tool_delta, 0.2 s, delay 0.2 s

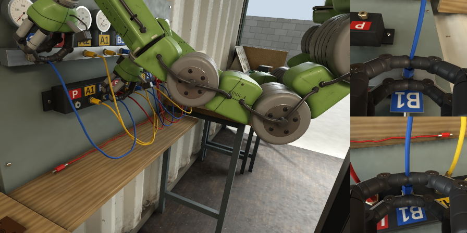R -187 240 742, -52 85 8, -40 -16 -90, 0, tips 18 -6 128, 18 6 129, -18 5 132, -18 -4 132. L -301 99 550, -49 85 22, -41 0 -91, 0, tips 18 7 129, 18 -5 130, -18 -5 131, -18 5 131. Base. Camera 452, 4 36 93, 100 -10 0

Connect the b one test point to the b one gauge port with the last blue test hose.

R483492511503499502500t500517488i500474479m500470473r500530474 L490498513501500502500t500482487i500527478m500528475r500472475 B499500501
